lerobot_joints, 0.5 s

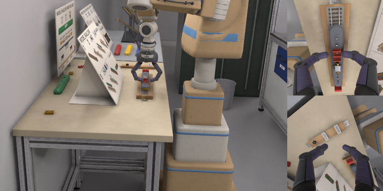R joints 110 24 -108 127 -71 8 42, 297 -180 107, -1 0 -100, -86 51 1, 39, tips 0 -28 146, 0 28 147. L joints 100 19 -114 126 -68 -5 15, 279 166 43, 0 0 -100, 100 1 0, 33, tips 0 25 130, 0 -24 131. Torso joints 528. Base. Camera 256 1734 548, 2 -94 -34, -100 -4 4
{"right_j1.pos": 109.8, "right_j2.pos": 23.7, "right_j3.pos": -108.4, "right_j4.pos": 127.1, "right_j5.pos": -71.2, "right_j6.pos": 7.8, "right_j7.pos": 42.4, "right_grip.pos": 31, "right_thumb_x.pos": 0.0, "right_thumb_y.pos": -27.7, "right_thumb_z.pos": 146.2, "right_index_x.pos": 0.0, "right_index_y.pos": 28.1, "right_index_z.pos": 146.6, "left_j1.pos": 100.2, "left_j2.pos": 18.5, "left_j3.pos": -114.0, "left_j4.pos": 125.8, "left_j5.pos": -67.6, "left_j6.pos": -4.8, "left_j7.pos": 15.2, "left_grip.pos": 26, "left_thumb_x.pos": 0.0, "left_thumb_y.pos": 25.3, "left_thumb_z.pos": 130.1, "left_index_x.pos": 0.0, "left_index_y.pos": -24.4, "left_index_z.pos": 130.6, "t1.pos": 528.2, "forward.pos": 0.0, "left.pos": 0.0, "turn_left.pos": 0.0}

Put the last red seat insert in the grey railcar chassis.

{"right_j1.pos": 110.9, "right_j2.pos": 23.3, "right_j3.pos": -109.8, "right_j4.pos": 127.2, "right_j5.pos": -69.9, "right_j6.pos": 8.0, "right_j7.pos": 42.5, "right_grip.pos": 28, "right_thumb_x.pos": 0.0, "right_thumb_y.pos": -26.3, "right_thumb_z.pos": 145.9, "right_index_x.pos": 0.0, "right_index_y.pos": 25.9, "right_index_z.pos": 146.4, "left_j1.pos": 108.4, "left_j2.pos": 22.3, "left_j3.pos": -108.6, "left_j4.pos": 133.3, "left_j5.pos": -70.3, "left_j6.pos": 3.8, "left_j7.pos": 19.8, "left_grip.pos": 26, "left_thumb_x.pos": 0.0, "left_thumb_y.pos": 25.2, "left_thumb_z.pos": 130.1, "left_index_x.pos": 0.0, "left_index_y.pos": -25.0, "left_index_z.pos": 130.5, "t1.pos": 528.0, "forward.pos": 0.1, "left.pos": -0.1, "turn_left.pos": 0.0}
